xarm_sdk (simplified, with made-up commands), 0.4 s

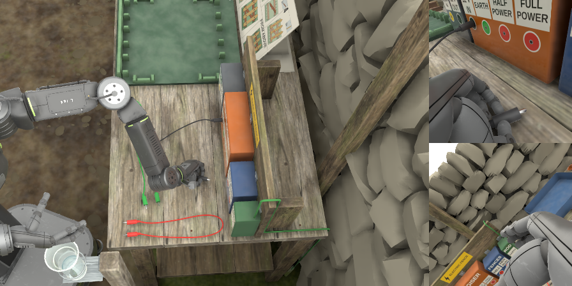R 401 22 452, 21 97 -14, 94 -23 -23, 81, tips 13 -10 103, 18 89 104, 3 90 105, -11 90 102, -24 88 86. L 598 388 2, 50 5 -87, 9 -100 -1, 3, tips 15 -27 90, 16 -48 92, 5 -37 60, -8 -34 54, -18 -33 49. Base. Camera 772 -194 1436, -11 45 -89, 94 35 6
right.set_servo_cartesian([400.9, 21.7, 452.1, -120.6, -74.3, 17.6])
right.set_gripper_position(850)
right.move_thumb(12.5, -10.3, 103.3)
right.move_index(17.8, 89.0, 104.3)
right.move_middle(3.3, 89.6, 105.3)
right.move_ring(-10.6, 89.9, 102.2)
right.move_little(-23.6, 87.8, 85.8)
left.set_servo_cartesian([598.3, 388.1, 1.8, -179.6, -30.0, 5.2])
left.set_gripper_position(32)
left.move_thumb(14.5, -26.9, 90.1)
left.move_index(15.7, -48.1, 91.6)
left.move_middle(5.1, -36.9, 59.9)
left.move_ring(-8.3, -34.1, 53.6)
left.move_little(-17.8, -33.0, 48.7)
base.move(0.0, 0.0, 0.0)

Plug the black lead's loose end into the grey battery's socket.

right.set_servo_cartesian([400.8, 21.7, 452.2, -120.6, -74.4, 17.6])
left.set_servo_cartesian([589.6, 405.0, 27.8, -178.5, -29.5, 6.2])
left.set_gripper_position(0)
left.move_thumb(15.9, -41.2, 83.1)
left.move_index(18.3, -34.7, 83.6)
left.move_middle(5.2, -36.9, 55.6)
left.move_ring(-8.3, -34.1, 50.9)
left.move_little(-16.6, -33.0, 46.4)
